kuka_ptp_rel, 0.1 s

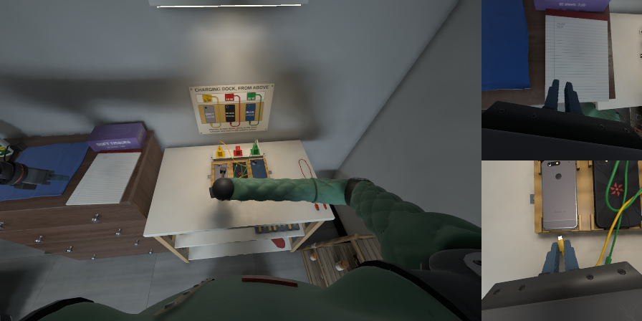R joints 42 29 -84 117 -163 84 76, 580 42 848, 47 8 -88, 16 -99 0, 11. L joints 39 101 -64 120 -100 36 11, 568 620 1067, 46 -13 -88, -26 -96 1, 13. Torso joints 857. Base. Head -6 50. Camera 136 -1 1611, 64 -7 -77, -10 -99 0

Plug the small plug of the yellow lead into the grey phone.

R: PTP_REL {A1 -0.01, A2 -0.08, A3 -0.03, A4 -0.10, A5 -0.13, A6 0.11, A7 0.05}
R: GRIP(1.7)
